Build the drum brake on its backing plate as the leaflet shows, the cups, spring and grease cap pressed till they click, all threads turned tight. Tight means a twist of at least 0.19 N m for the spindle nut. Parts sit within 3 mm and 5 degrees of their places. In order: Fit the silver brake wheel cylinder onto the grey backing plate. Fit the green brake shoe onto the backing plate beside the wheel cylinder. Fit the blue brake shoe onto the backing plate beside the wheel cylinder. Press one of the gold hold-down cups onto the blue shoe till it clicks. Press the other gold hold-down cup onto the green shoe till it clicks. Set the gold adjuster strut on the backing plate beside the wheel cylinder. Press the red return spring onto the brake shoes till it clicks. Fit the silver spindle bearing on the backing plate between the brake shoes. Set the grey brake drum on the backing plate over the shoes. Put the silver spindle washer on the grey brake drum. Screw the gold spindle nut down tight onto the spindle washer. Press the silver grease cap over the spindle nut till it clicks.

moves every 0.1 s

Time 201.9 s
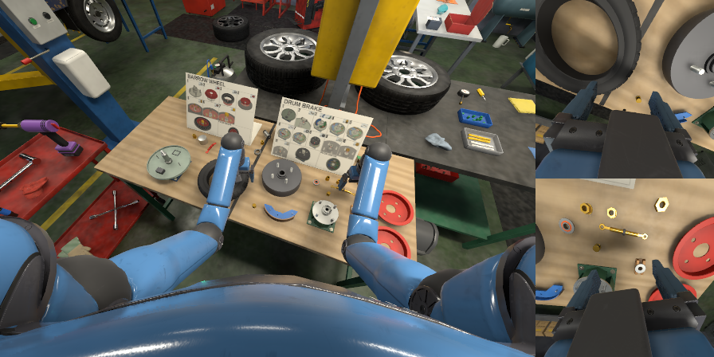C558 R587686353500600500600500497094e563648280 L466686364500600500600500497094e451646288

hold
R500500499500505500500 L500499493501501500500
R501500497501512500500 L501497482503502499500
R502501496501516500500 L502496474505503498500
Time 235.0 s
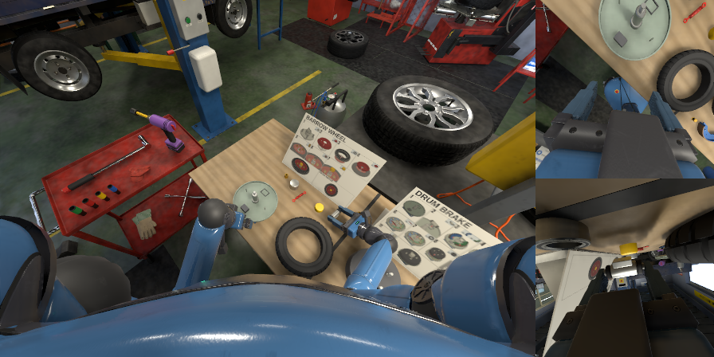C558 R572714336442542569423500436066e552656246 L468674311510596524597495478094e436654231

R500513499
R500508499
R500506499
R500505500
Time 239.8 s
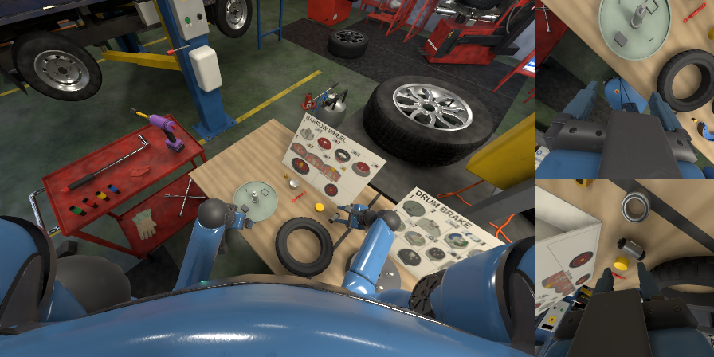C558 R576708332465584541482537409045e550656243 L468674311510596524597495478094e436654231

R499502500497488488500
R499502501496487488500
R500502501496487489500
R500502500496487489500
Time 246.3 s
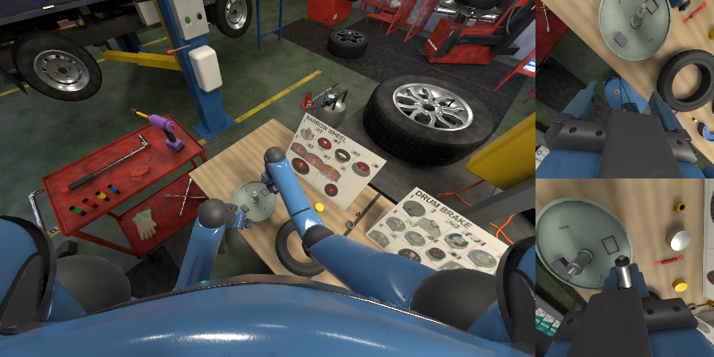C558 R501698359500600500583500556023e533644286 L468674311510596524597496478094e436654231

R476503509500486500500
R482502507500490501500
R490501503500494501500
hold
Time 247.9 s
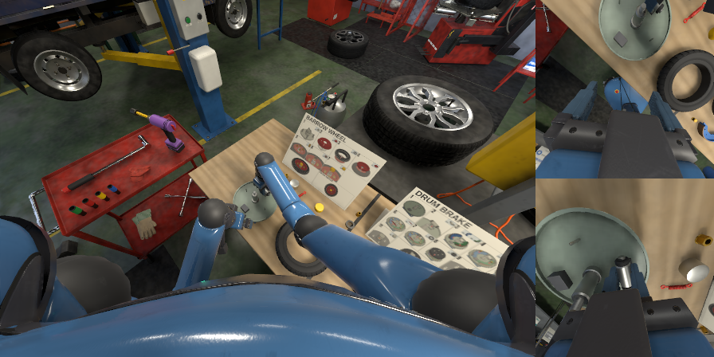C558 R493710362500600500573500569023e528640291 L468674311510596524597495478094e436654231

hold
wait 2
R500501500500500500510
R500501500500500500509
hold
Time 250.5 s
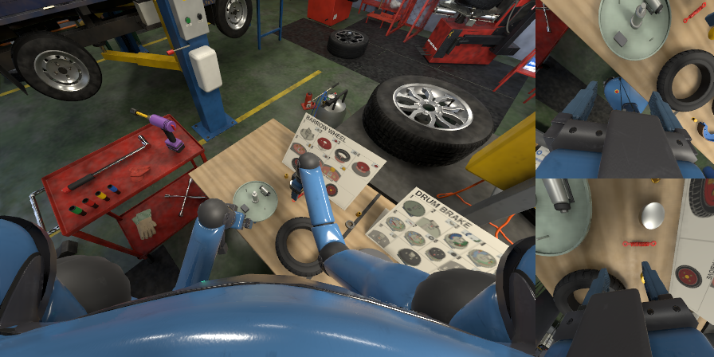C558 R532699353500600500568500574059e545651275 L468674311510596524597495478094e436654231

hold
hold
hold
hold
hold
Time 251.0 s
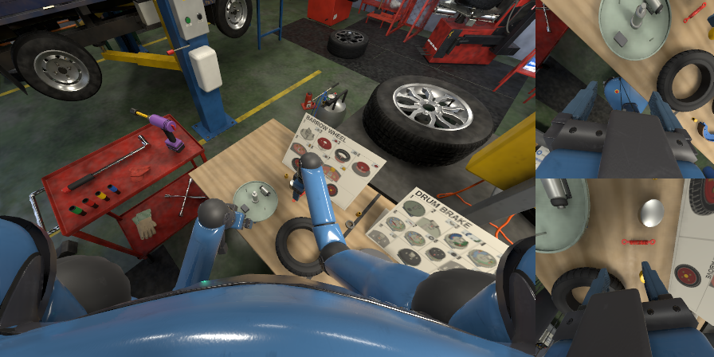C558 R533699353500600500567501574059e546651275 L468674311510596524597495478094e436654231

B497497498
B493491493
B488484488
R503499497501500500500 B483478484
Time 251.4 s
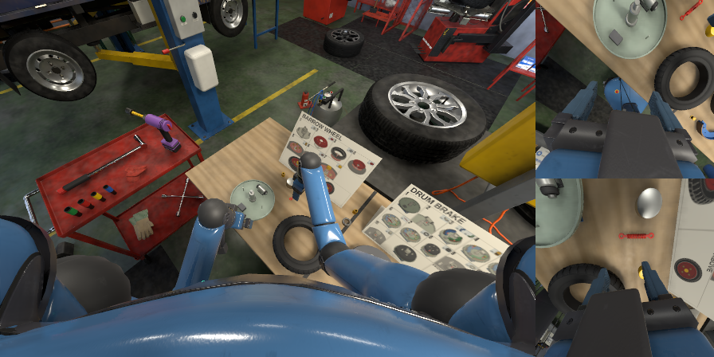C558 R534699353500600499567500574059e548651274 L469674310510596524597495478094e438654230

B478473481
B475469478
B472466475
B470463473
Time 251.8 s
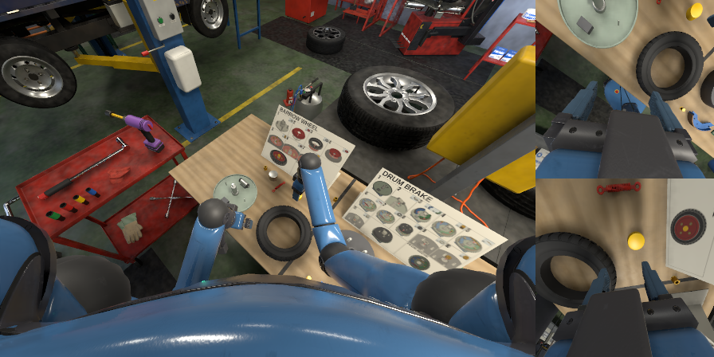C558 R533699353500600500567500574059e545651275 L468674311510596524597495478094e436654231

B469462472
R500500500 B469463472
B470464473
B472466475
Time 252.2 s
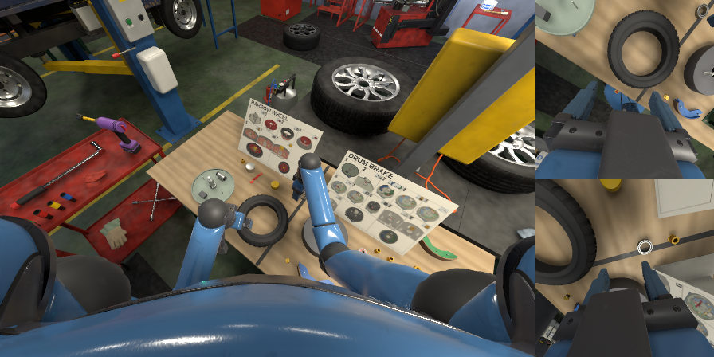C558 R533699353500600500567500574059e545651275 L468674311510596524597496478094e436654231

B475469477
B479473480
B483478484
B487484488
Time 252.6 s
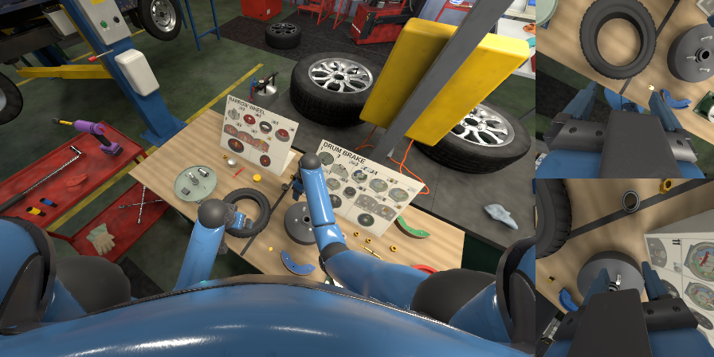C558 R532699353500600500567500574059e545651275 L468674311510596525597496478094e435654231

B492490492
hold
hold
R500501501
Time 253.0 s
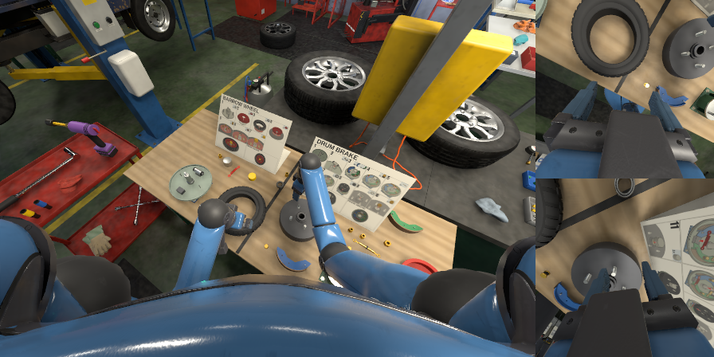C558 R533699353500600500567500574059e545651275 L468674311510596525597496478094e436654231

R510501495
R523502487500499500500
R535504480500498500500
R542505477500498500500
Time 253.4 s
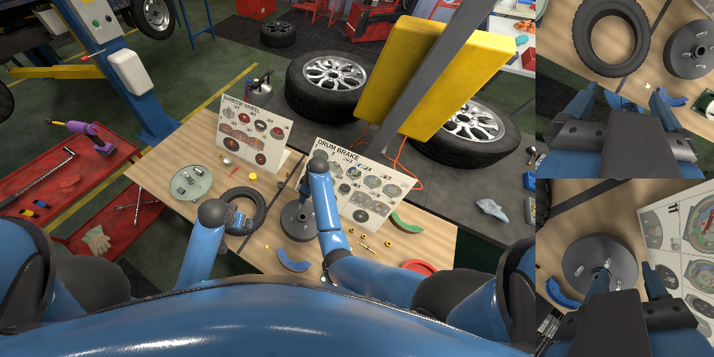C558 R542700348500600500566500575059e549653269 L468674311510596524597495478094e437654230

R540504480500498500500
R536504484500497500500
R534504487500497499500
R535503488500497499500
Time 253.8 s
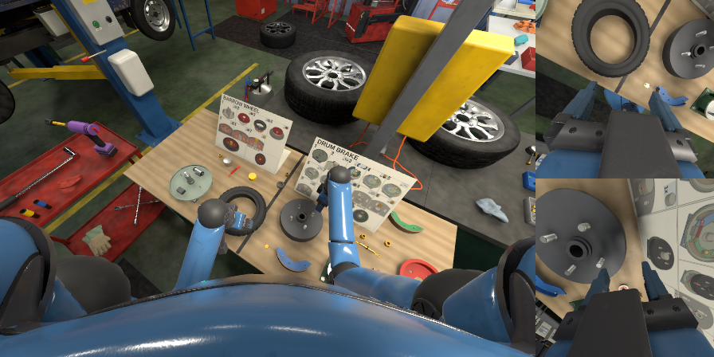C558 R559702341500600501563500578059e552655261 L468674311510596524597495478094e436654231

R539500484499497500500
R541497481499496500500
R537496482
R531497483500498499500
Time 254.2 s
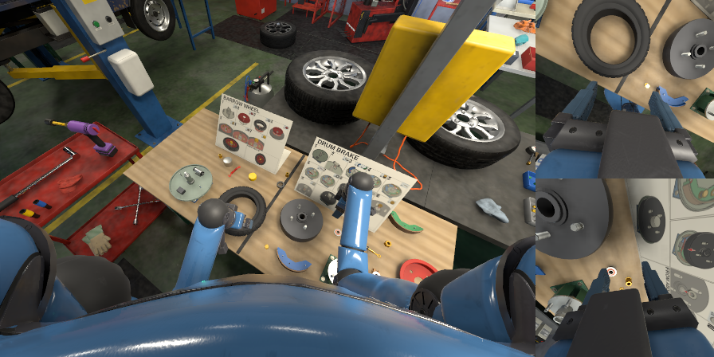C558 R576701333499600500559501581059e554655258 L468674311510596524597495478094e436654231

R531497482500498499500
R533496480499498499500
R532497482
R530498484500499499500
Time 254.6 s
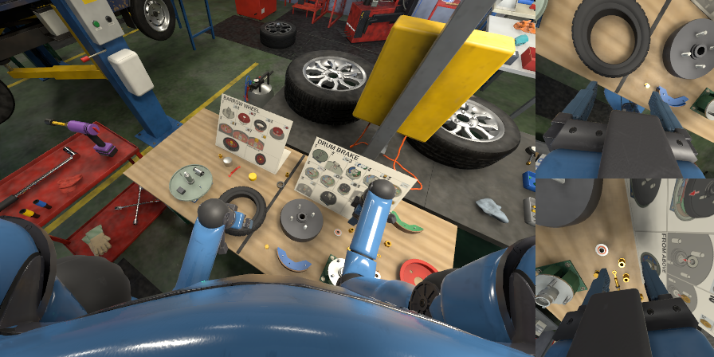C558 R590700325500600500557500582059e556656255 L468674311510596524597495478094e437654231

R532499484
R534499483499499499500
R534499485499498499500
R534501488
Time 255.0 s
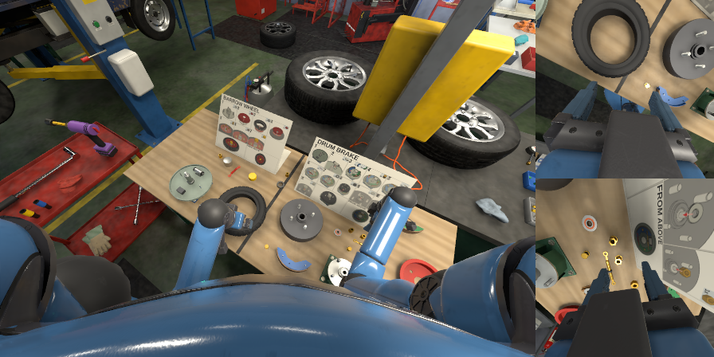C558 R604700318501600499555500583059e558655255 L468674311510596524597495478094e436654231

R535502490500499499500
R536503492500499499500
R537504494
R538505498500498500500
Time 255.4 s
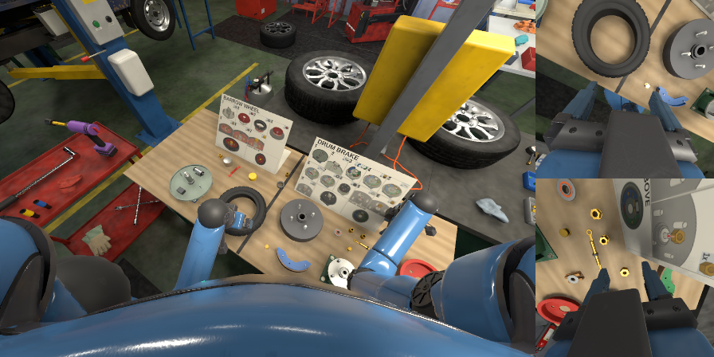C558 R621701315501600499554500584059e565654259 L468674311510596524597495478094e436654231

R543508503
R546511507500498500500
R542512511
R536512513500499499500
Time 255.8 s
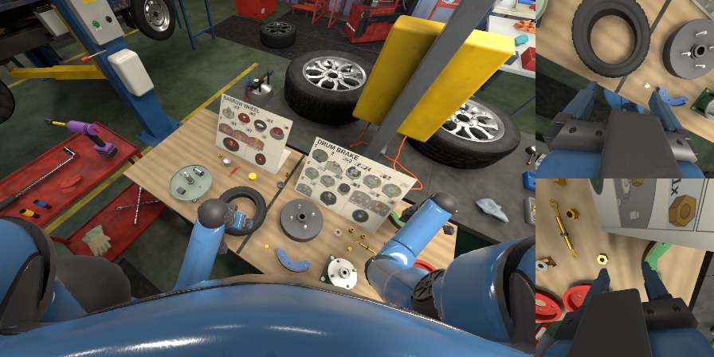C558 R639706317500600499551501586059e578649267 L468674311510596524597495478094e436654231

R531511514500499499500
R526509514500499500500
R521507512501499500500
R515505509
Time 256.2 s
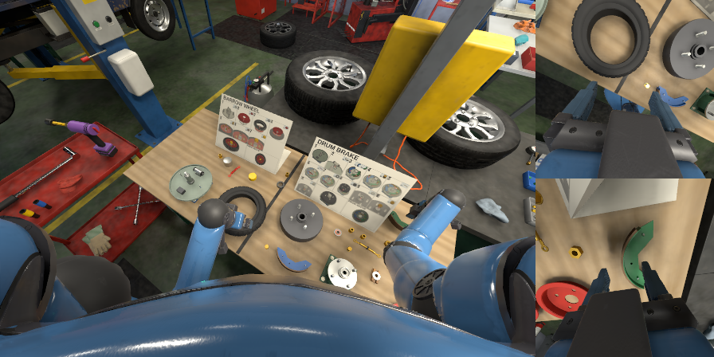C558 R651710323500600499550501587059e589642274 L468674311510596524597495478094e436654231

R508503505
hold
hold
hold
